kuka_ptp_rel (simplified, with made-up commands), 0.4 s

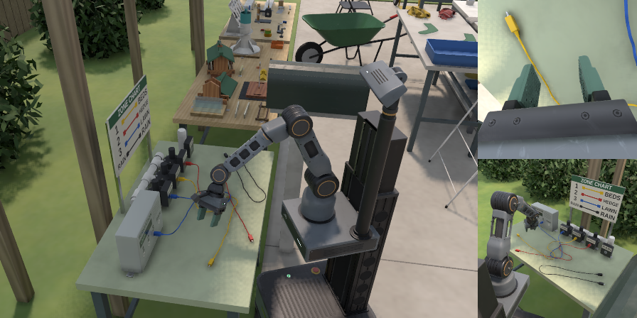R joints 1 18 112 34 33 -68, 538 47 929, 35 30 -89, 66 -75 0, 54. Torso joints 439. Base. Camera 755 1289 2061, -22 -80 -56, -97 25 2

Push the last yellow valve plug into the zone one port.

PTP_REL {A1 -6.69, A2 3.74, A3 -0.79, A4 3.35, A5 -0.83, A6 -7.04}
